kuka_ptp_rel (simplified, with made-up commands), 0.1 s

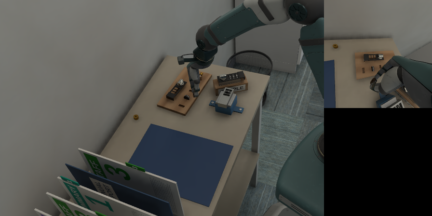R joints -2 20 113 30 38, 545 50 84, -23 36 -90, 79 -46 -39, 7, tips 15 31 125, 15 62 126, 7 43 69. Torso joints 518. Base. Camera -109 666 1008, 55 -39 -74, -70 -69 -16

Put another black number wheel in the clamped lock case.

PTP_REL {A1 0.42, A2 -0.17, A3 -0.19, A4 1.99, A5 3.96}
GRIP(0.0)
